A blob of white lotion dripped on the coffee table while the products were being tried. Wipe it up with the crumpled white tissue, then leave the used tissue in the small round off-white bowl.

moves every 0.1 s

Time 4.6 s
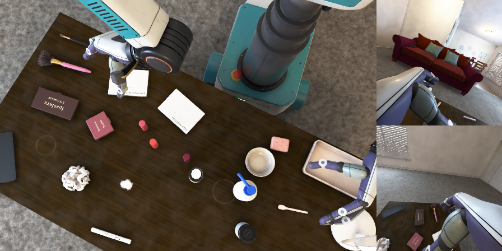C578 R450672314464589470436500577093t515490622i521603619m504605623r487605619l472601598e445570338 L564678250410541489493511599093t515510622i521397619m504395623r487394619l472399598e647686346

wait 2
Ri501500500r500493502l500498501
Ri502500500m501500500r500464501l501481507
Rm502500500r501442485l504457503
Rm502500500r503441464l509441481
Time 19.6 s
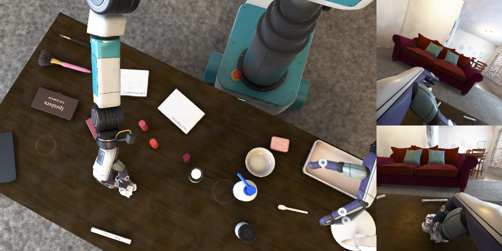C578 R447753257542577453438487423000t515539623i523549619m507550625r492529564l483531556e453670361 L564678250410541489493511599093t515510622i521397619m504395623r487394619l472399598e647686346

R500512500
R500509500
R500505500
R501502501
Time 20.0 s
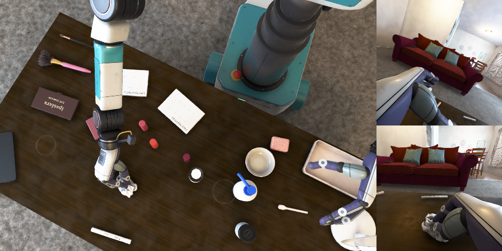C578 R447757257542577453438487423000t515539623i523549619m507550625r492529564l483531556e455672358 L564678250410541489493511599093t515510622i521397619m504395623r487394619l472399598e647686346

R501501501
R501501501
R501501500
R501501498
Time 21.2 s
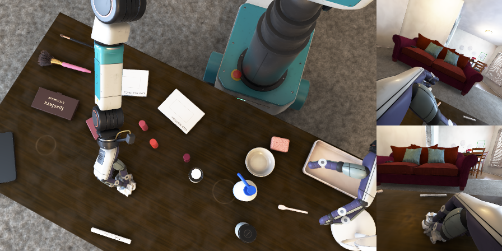C578 R446759258542577453438487423000t515539623i523549619m507550625r492529564l483531556e456672358 L564678250410541489493511599093t515510622i521397619m504395623r487394619l472399598e647686347

R506501501
R506501499t504533482i496488495m497481489
R506501496t503530484i497490495m498483490
R503501494t504533482i495489495m497482489 L499499500
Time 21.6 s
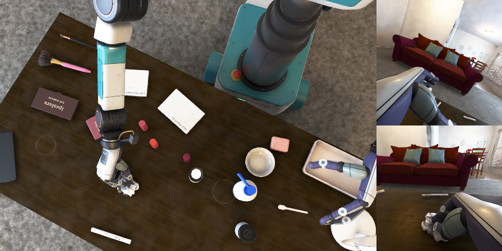C578 R448759257542577452438487423000t516539623i525548619m507550624r492529564l483531556e457673358 L564678250410541489493511599093t515510622i521397619m504395623r487394619l472399598e647686347

R500502494t505536480m497480488
R495502495t505537478i495488494m497480487
R492502498
R492502503
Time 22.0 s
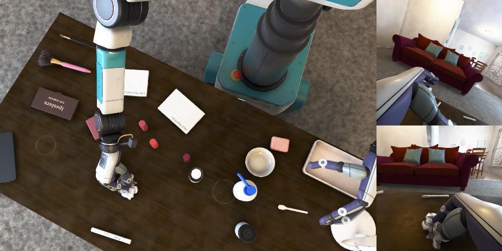C578 R447759255543577452438487423000t515539623i523549619m507550624r492529564l483531556e457673355 L564677250410541489493511599093t515510622i521397619m504395623r487394619l472399598e647686346

R492502507i496486493
R495502510
R500502510
R506502508
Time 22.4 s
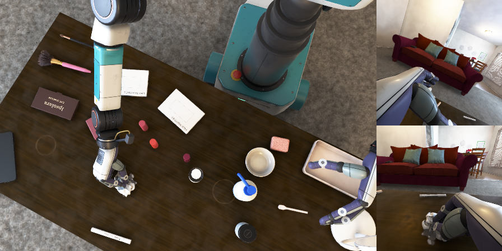C578 R445759258542577452438486423000t515539623i523549619m507551624r492529564l483531556e456672357 L564677250410541489493511599093t515510622i521397619m504395623r487394619l472399598e647686346

R508500505
R508493503
R508487502
R511487502t504533482i497488494m497481489
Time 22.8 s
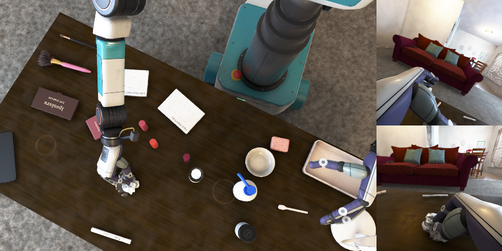C578 R449757259542577453438487423000t515539623i523549619m507551624r492529564l483531556e456672362 L564677250410541489493511599093t515510622i521397619m504395623r487394619l472399598e647686347

R515494503t503525488i498492496m498486492r499500498l500500499 L500500500
R513503503t502520491i499494497m498488494 L500500500
R509510502l501500500
R503512501i498494498l501500501
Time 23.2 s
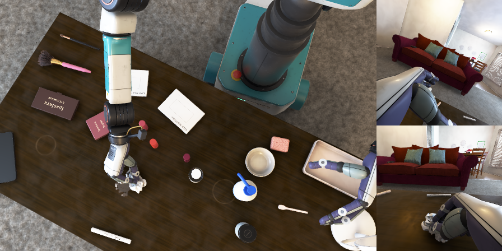C578 R454757260542577453438487423000t516539623i524550619m509551625r492529563l483531555e458675366 L564678250410541489493511599093t515510622i521397619m504395623r487394619l472399598e647686346

R499509499m496488494
R498504498
R497501498
R495503499t502524489i498493497m499487493
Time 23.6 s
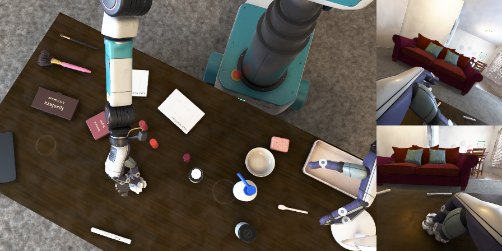C578 R454759259543577452438486423000t515538623i523549619m505550624r492529563l483531555e459676363 L564677250410541489493511599093t515510622i521397619m504395623r487394619l472399598e647686346

R493503499t503528487i498491496m499486492
R493503499t503531484i497489495m499485491
R493502498t504534482i497488494m497483490
R493502498t504536480i495487494m497481489
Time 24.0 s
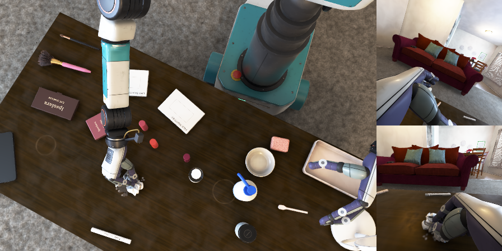C578 R451759258543577452438486423000t516539623i522549619m507550624r492529563l483531555e458675361 L564678250410541489493511599093t515510622i521397619m504395623r487394619l472399598e647686346

R492502498t505538478i496486493m497480488 L500499500
R491502497i497485493
R492500496i495487494
R493493497
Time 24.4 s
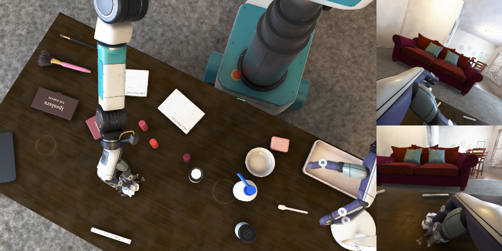C578 R448759257542577452438487423000t516539623i523549619m506549624r492529563l483531555e457673358 L564677250410541489493511599093t515510622i521397619m504395623r487394619l472399598e647686346

R492487497
R486488494t504534482i496489495m497482490
R482494492t502526488i497492497m498487493r500500499
R485503494t501521491i497495498m498489494 L500500501
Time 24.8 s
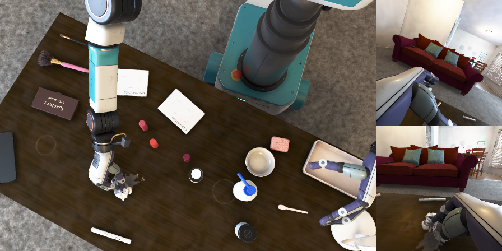C578 R442755254542577453438487423000t517539623i525548619m507550624r492529563l483531556e453669354 L564677250410541489493511599093t515510622i521397619m504395623r487394619l472399598e647686346

R491509498m498489494
R497511500
R500509501
R502505501
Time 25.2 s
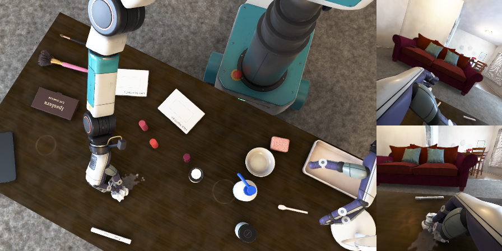C578 R440759254542577452438487423000t516538623i523549619m507550624r492529563l483531556e456670349 L564677250410541489493511599093t515510622i521397619m504395623r487394619l472399598e647686347

R503502502
R504502503t502524489i498493497m498487493
R506502504t502528487i498491496m498486492
R507502504t503531484i497490495m497484490
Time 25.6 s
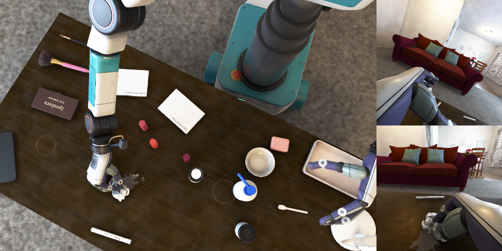C578 R441759254542577452438486423000t516539623i524549619m507550624r492529563l483531556e456671351 L564678250410541489493511599093t515510622i521397619m504395623r487394619l472399598e647686347

R507502504t503534482i496489495m497482490 L500499500
R506502504t504536479i495487494m497481488
R506502505t505537478i496485493m496480488
R506502505
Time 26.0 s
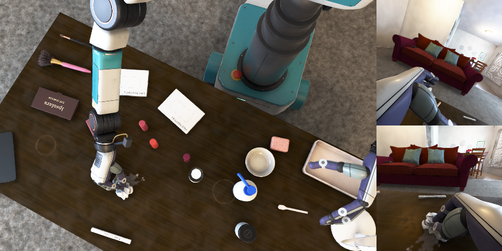C578 R444759255542577452438486423000t516539623i523549619m507550624r492529563l483531556e456672354 L564677250410541489493511599093t515510622i521397619m504395623r487394619l472399598e647686346

R506502505
R508502505i495487493
R508501505
R509501504
